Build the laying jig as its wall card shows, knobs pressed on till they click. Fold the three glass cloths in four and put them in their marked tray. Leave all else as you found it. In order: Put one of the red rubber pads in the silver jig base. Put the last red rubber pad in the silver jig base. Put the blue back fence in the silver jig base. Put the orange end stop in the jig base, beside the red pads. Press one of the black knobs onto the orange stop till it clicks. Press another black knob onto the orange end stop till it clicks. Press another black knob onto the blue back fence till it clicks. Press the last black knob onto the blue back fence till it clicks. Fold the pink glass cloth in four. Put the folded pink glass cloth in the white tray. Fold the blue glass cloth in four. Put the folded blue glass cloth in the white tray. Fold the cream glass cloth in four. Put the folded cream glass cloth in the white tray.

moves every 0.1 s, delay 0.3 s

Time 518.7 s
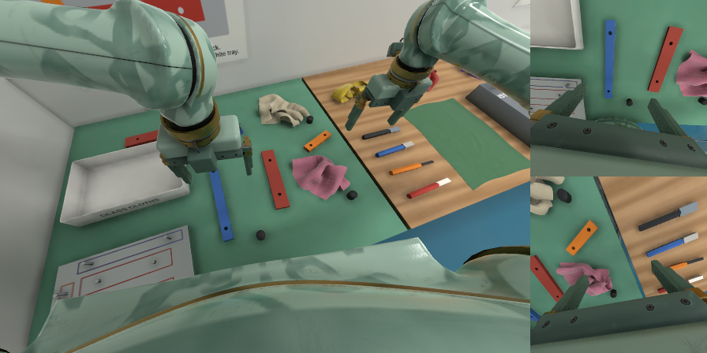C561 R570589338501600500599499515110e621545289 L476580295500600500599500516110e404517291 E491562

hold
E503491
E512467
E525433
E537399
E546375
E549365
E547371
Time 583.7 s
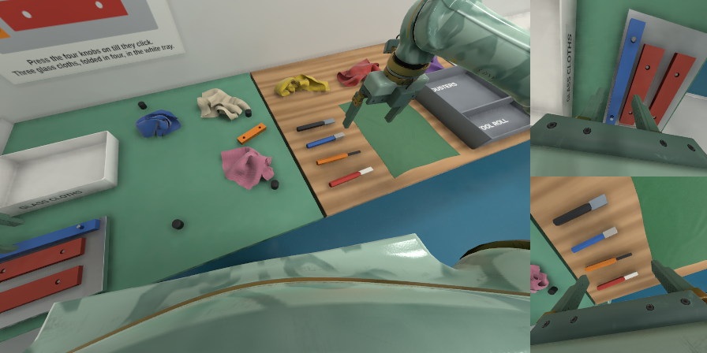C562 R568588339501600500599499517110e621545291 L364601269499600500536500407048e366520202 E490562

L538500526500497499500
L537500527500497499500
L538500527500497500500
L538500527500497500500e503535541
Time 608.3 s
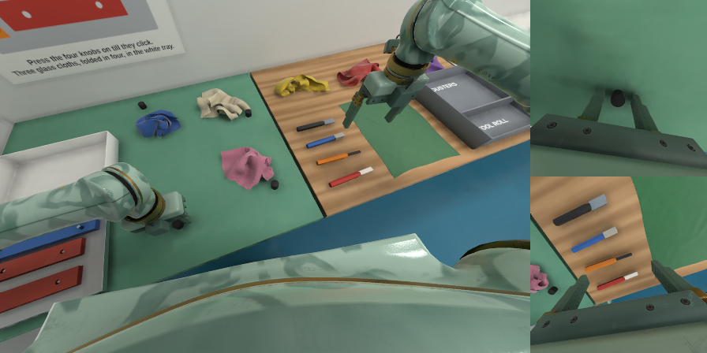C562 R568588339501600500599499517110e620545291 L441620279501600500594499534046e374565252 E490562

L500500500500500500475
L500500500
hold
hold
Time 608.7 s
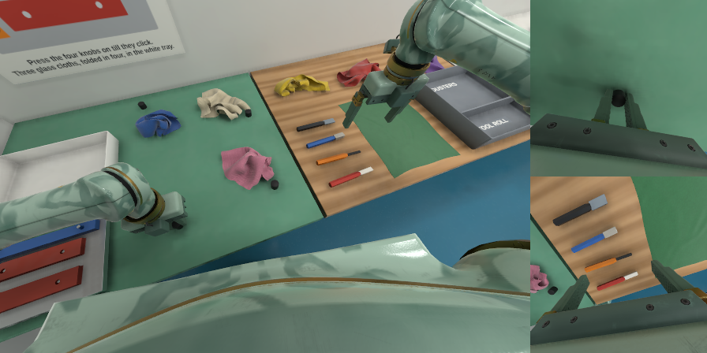C562 R568588339501600500599499517110e620545291 L441620279500600500594500534022e374565252 E490562

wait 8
L498491502
L495482505
L484477507
L472476509
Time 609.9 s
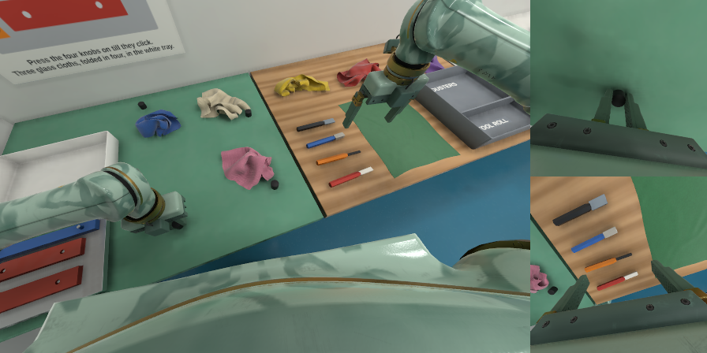C562 R568588339501600500599499517110e620545291 L441619279501600500594500534022e374565252 E490562

L463477509
L460480507
L458484502
L458487497500500501500
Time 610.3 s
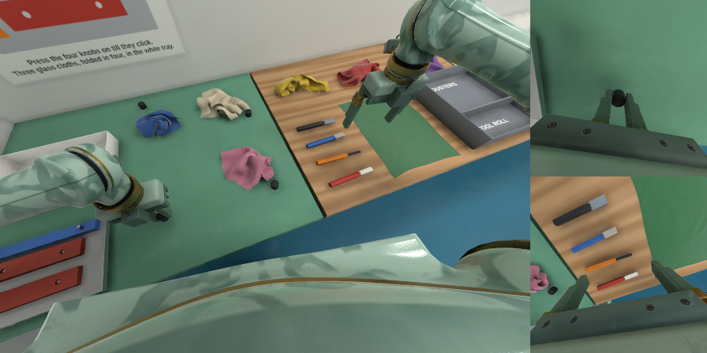C562 R568588339501600500599499517110e620545291 L433610283501600500594499534022e370558249 E490562

L458491492
L457495487
L457497483
L457497483
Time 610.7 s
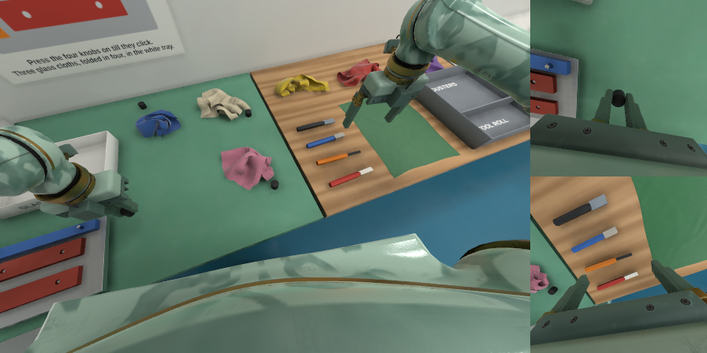C562 R568588339501600500599499517110e621545291 L415603283501600500594499534022e364547234 E490562

L457497483
L457497482
L457497482
L456496482
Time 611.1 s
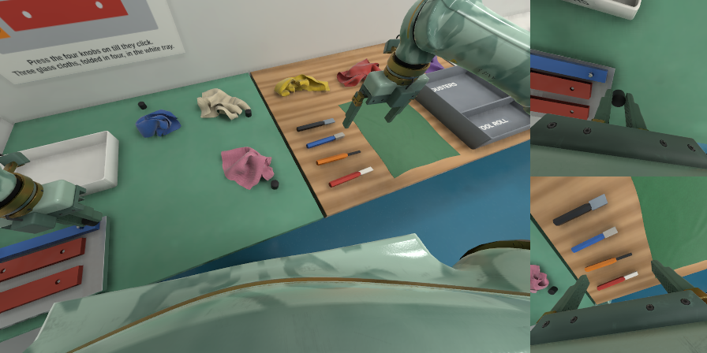C562 R568588339501600500599499517110e621545291 L397602277500600500594500534022e362536216 E490562

L457496483
L457497482
L457497482e508491482
L457498481e507495484
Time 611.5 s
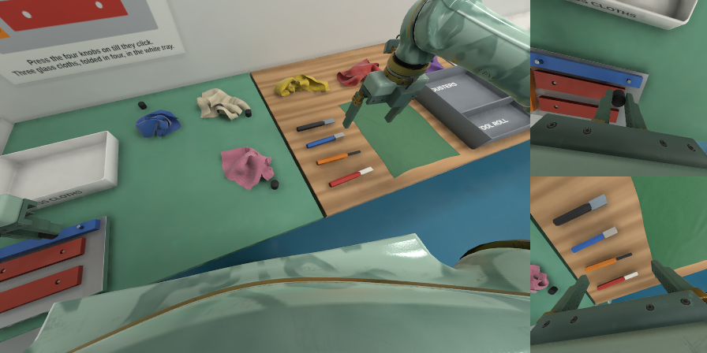C562 R568588339501600500599499517110e621545291 L379601269500600500594500534022e365525202 E490562

L459500479e506497487
L460501477
L461503476
L462505474
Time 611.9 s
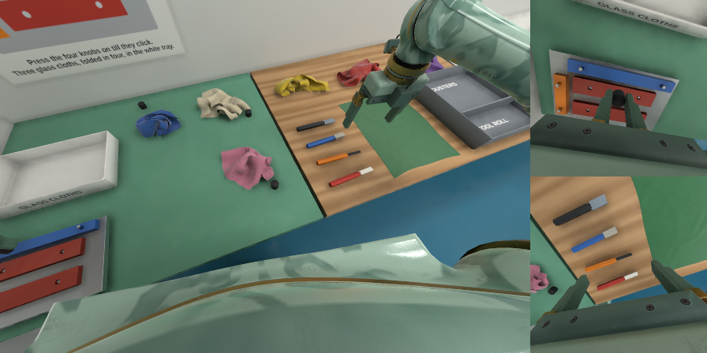C562 R568588339501600500599499517110e621545291 L361600261500600500594500534022e368520194 E490562

L464507474
L465508475
L475512483
L484516491
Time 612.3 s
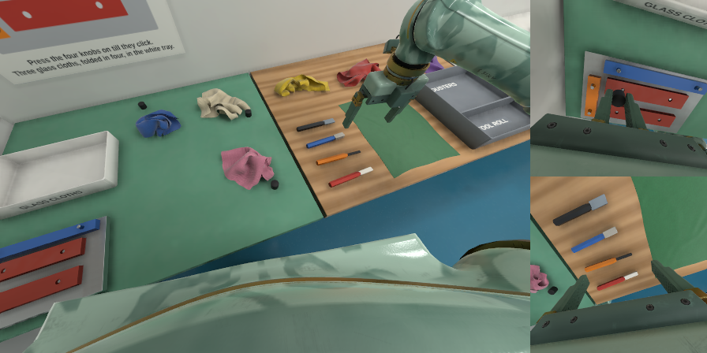C562 R568588339501600500599499517110e620545291 L344602251500600500594500534022e370519190 E490562

L493511497
hold
hold
hold
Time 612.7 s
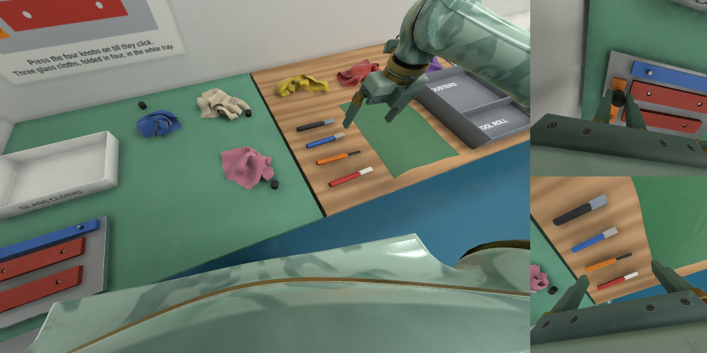C562 R568588339501600500599499517110e621545291 L335607245500600499594500534022e370520190 E490562

L500500500
hold
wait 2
L501500500
L501501500e500504499
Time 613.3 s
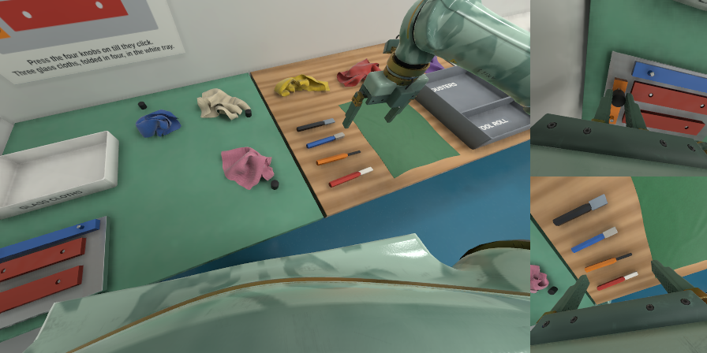C562 R568588339501600500599499517110e620545291 L335608245500600499594500534022e370521190 E490562

L500502500
L500502501
hold
L500501499
L500501499
L500502499
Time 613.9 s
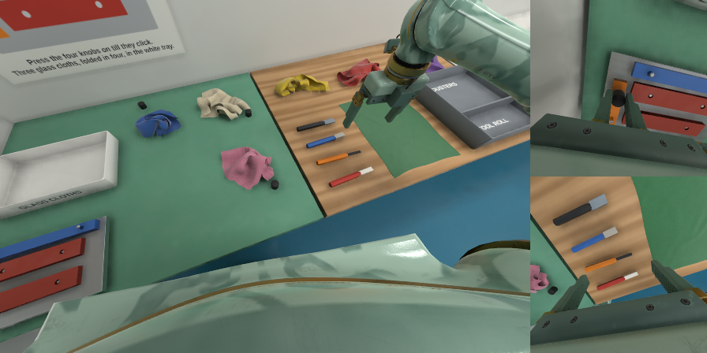C562 R568588339501600500599499517110e621545291 L335608245500600499594500534022e370522190 E490562

hold
L500501500
L500502500
hold
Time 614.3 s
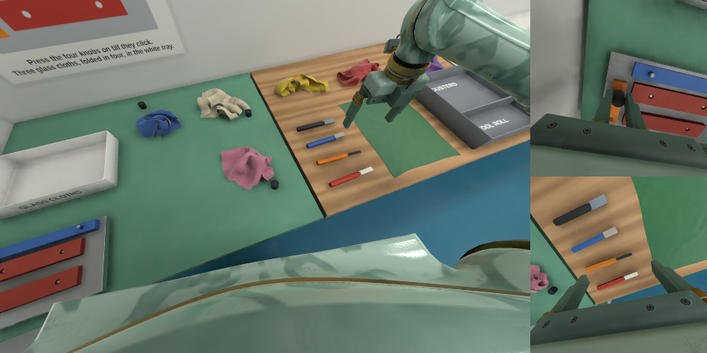C562 R568588339501600500599499517110e621545291 L335609245500600499594500534022e370522190 E490562

L500502499
L500501499
L500501499
L501502499
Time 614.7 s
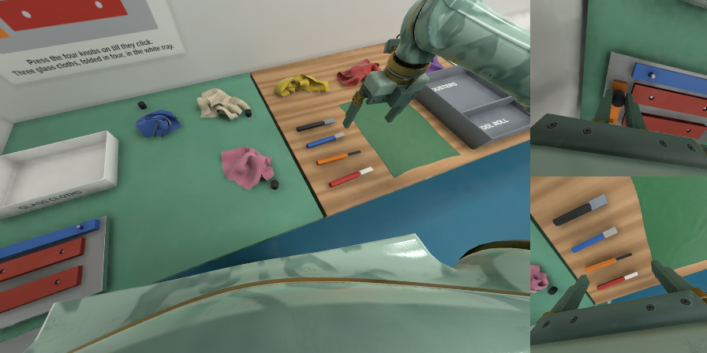C562 R568588339501600500599499517110e621545291 L335610245500600499594500534022e370522191 E490562

hold
L500502499
hold
L500502499
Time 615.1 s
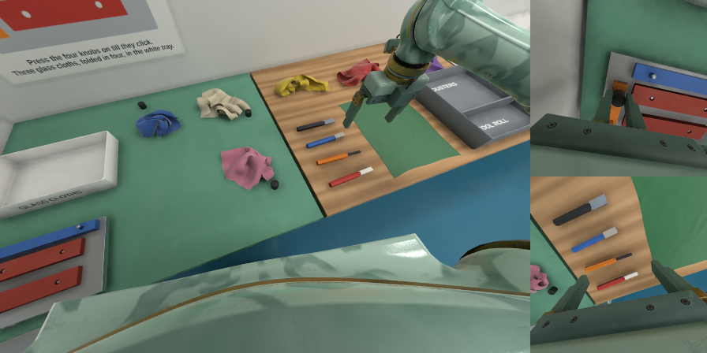C562 R568588339501600500599499517110e621545291 L335610245500600500594500534022e370522191 E490562

hold
hold
hold
L501500499
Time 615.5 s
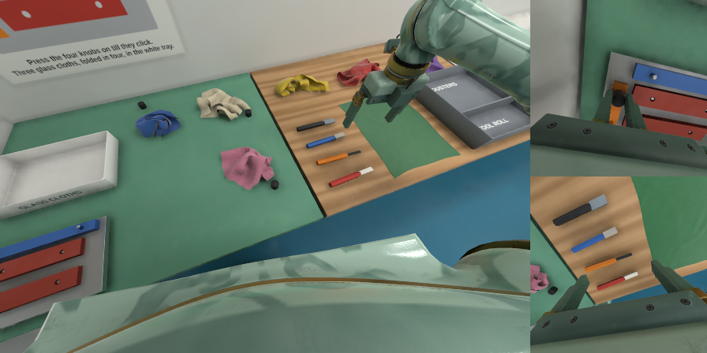C562 R568588339501600500599499517110e621545291 L335611245500600500594500534022e369522191 E490562

L501501500
hold
hold
L500502500
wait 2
L500503500
hold
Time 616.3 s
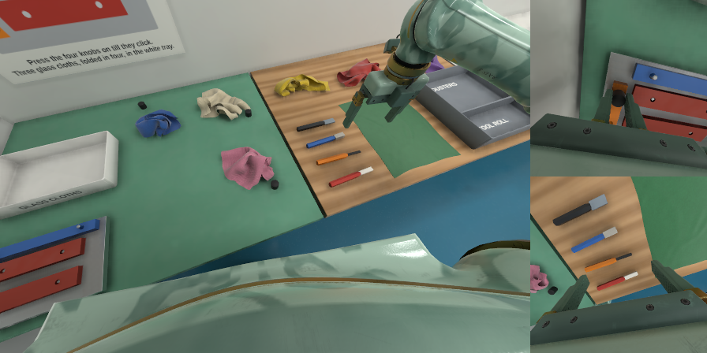C562 R568588339501600500599499517110e620545291 L334611245500600499594501534022e369522191 E490562

L500504500
hold
L500505500
hold
L500506500
hold
L500507500
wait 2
L501507499
L501508499
hold
